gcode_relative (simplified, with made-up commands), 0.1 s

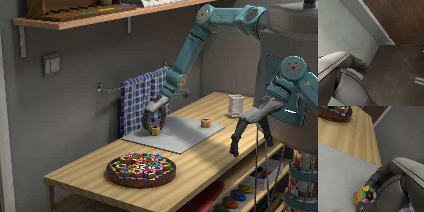R 290 -587 38, 0 0 -100, 100 -3 0, 33, tips 15 22 124, 21 70 125, 4 71 125. L 413 216 258, 0 0 -100, -100 0 0, 96, tips 15 12 123, 21 -106 124, 4 -106 125. Base. Camera 1230 1255 767, -44 -85 -29, -89 46 0

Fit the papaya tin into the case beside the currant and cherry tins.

T1 G91 G1 X-0.2 Y-0.1 Z6.6 A0.0 B0.0 C0.0 S17.3
